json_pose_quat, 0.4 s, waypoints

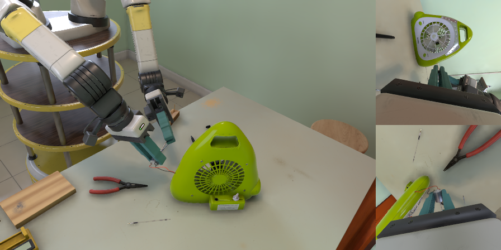R 879 -168 84, 34 41 -85, -91 -10 -41, 23. L 862 -106 109, 86 -49 -13, -8 -38 92, 6. Camera 1284 -521 603, -52 60 -60, 72 69 6
{"right": {"position": [0.879, -0.168, 0.084], "rotation": [0.278, -0.742, 0.610, 0.000], "gripper": 0.023}, "left": {"position": [0.862, -0.106, 0.109], "rotation": [0.497, 0.709, 0.250, 0.433], "gripper": 0.006}}

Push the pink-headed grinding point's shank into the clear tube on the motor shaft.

{"right": {"position": [0.880, -0.170, 0.084], "rotation": [0.277, -0.741, 0.612, -0.001], "gripper": 0.000}, "left": {"position": [0.862, -0.105, 0.110], "gripper": 0.018}}
